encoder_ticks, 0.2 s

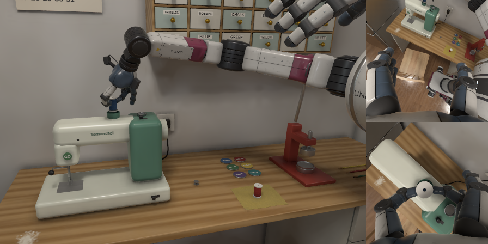R joints 105 53 86 61 68 81 -39, 688 -571 327, 33 -38 -86, -69 -72 6, 23, tips 0 -25 129, 23 78 145, 0 16 130, -23 78 145. L joints 147 48 76 110 -38 -57 83, 431 52 577, 21 -70 -68, -93 -35 8, 126, tips 0 76 145, 23 -74 147, 0 -74 147, -23 -74 147. Torso joints 224. Camera 716 391 555, -26 -92 -30, -96 27 1
3237,2647,3026,2737,2822,2964,1606,23,0,-25,129,23,78,145,0,16,130,-23,78,145,3726,2592,2910,3300,1614,1404,2995,126,0,76,145,23,-74,147,0,-74,147,-23,-74,147,224

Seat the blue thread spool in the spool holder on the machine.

3225,2651,3021,2745,2820,2951,1616,8,0,-18,126,23,78,145,0,5,125,-23,78,145,3726,2593,2910,3301,1614,1404,2995,126,0,76,145,23,-74,147,0,-74,147,-23,-74,147,224
